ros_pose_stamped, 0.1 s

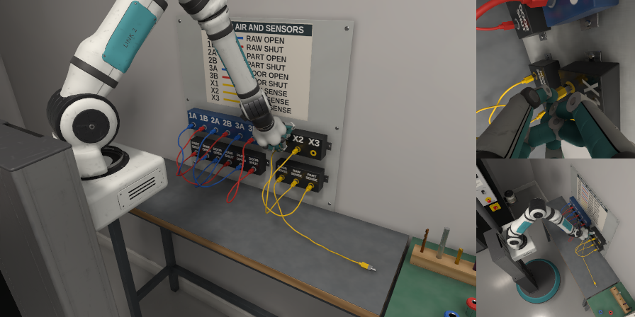R 628 -141 1130, 62 6 -78, 32 -93 19, 14, tips 0 -9 146, -14 4 120, 15 22 108, -8 4 147, 20 7 92. Base. Camera -322 -642 1646, 73 51 -46, 56 -83 -4
pose: {position: {x: 0.6282, y: -0.1407, z: 1.1303}, orientation: {x: 0.924, y: 0.188, z: 0.330, w: 0.037}}
gripper: {position: 0.0140}
thumb: {thumb_x: 0.0000, thumb_y: -0.0086, thumb_z: 0.1459}
index: {index_x: -0.0137, index_y: 0.0038, index_z: 0.1204}
middle: {middle_x: 0.0155, middle_y: 0.0223, middle_z: 0.1082}
ring: {ring_x: -0.0081, ring_y: 0.0044, ring_z: 0.1471}
little: {little_x: 0.0200, little_y: 0.0067, little_z: 0.0917}
base: {forward: 0.0000, left: 0.0000, turn_left: 0.000}

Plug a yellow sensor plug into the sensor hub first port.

pose: {position: {x: 0.6408, y: -0.1416, z: 1.1326}, orientation: {x: 0.924, y: 0.187, z: 0.332, w: 0.038}}
gripper: {position: 0.0000}
thumb: {thumb_x: 0.0000, thumb_y: -0.0026, thumb_z: 0.1409}
index: {index_x: -0.0150, index_y: 0.0048, index_z: 0.1184}
middle: {middle_x: 0.0155, middle_y: 0.0223, middle_z: 0.1081}
ring: {ring_x: -0.0001, ring_y: 0.0054, ring_z: 0.1441}
little: {little_x: 0.0201, little_y: 0.0068, little_z: 0.0933}
base: {forward: -0.0001, left: 0.0000, turn_left: 0.000}
